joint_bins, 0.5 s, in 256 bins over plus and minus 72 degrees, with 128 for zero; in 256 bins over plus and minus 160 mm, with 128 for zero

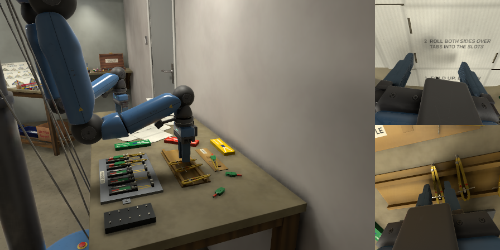R joints 13 0 109 0 -110 2, 422 -293 36, 0 0 -100, -25 -97 0, 28. L joints 13 -2 116 0 -114 -13, 400 287 57, 0 0 -100, 0 -100 0, 94. Torso joints 686. Base. Camera -37 -1020 441, 52 80 -31, 83 -55 -2

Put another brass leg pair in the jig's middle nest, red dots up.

128 128 126 128 130 128 76 128 128 128 128 128 128 255 128 128 128 128
